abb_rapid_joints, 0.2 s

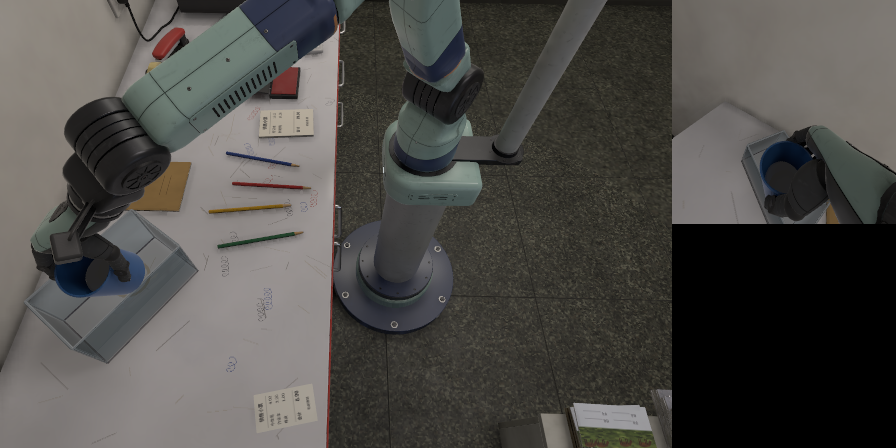R joints -47 30 -9 74 -16 41 53, 552 426 1015, -1 21 -98, 100 1 0, 64, tips 15 8 124, 21 86 126, 4 89 125, -13 85 122, -28 84 109. Camera 216 632 1529, 1 -49 -87, -100 -2 0
MoveAbsJ [-47.2,30.3,-9.1,74.3,-16.2,41.5,53.2], vmax, fine, tool0;
g_MoveTo 64.1;
Set_thumb [15.2,8.4,124.3];
Set_index [20.6,86.5,125.5];
Set_middle [4.0,88.6,125.3];
Set_ring [-12.6,85.0,121.6];
Set_little [-27.5,84.0,109.5];

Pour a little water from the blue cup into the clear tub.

MoveAbsJ [-47.7,35.3,-11.9,66.5,-21.7,52.1,48.5], vmax, fine, tool0;
g_MoveTo 49.3;
Set_thumb [15.9,45.6,116.5];
Set_index [20.0,66.2,123.6];
Set_middle [3.9,74.2,123.5];
Set_ring [-12.6,79.9,120.8];
